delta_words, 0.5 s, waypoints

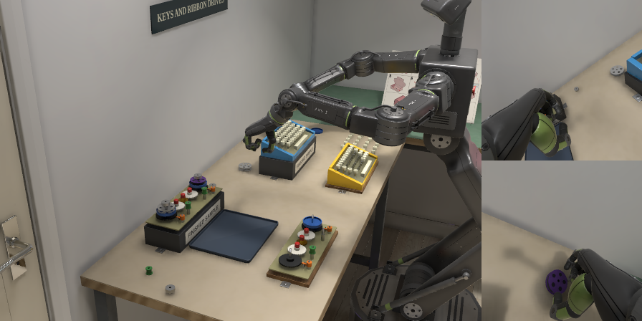R 150 844 2153, 0 100 0, -72 0 69, 31, tips 16 15 108, 16 78 109, 6 43 74, -10 40 66, -22 39 59. L 59 685 1570, 0 100 2, 93 1 -38, 8, tips 17 -30 107, 18 -64 108, 6 -43 74, -10 -40 66, -21 -39 60. Base. Camera 1687, 0 41 91, 100 0 0

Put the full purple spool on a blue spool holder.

R left 2 down 18 away 2 open 1t499500501i500500500m500500500r500501499l501500500 L right 0 open 1t500501500i499500500m500500500r500500499l500500500 B500500500
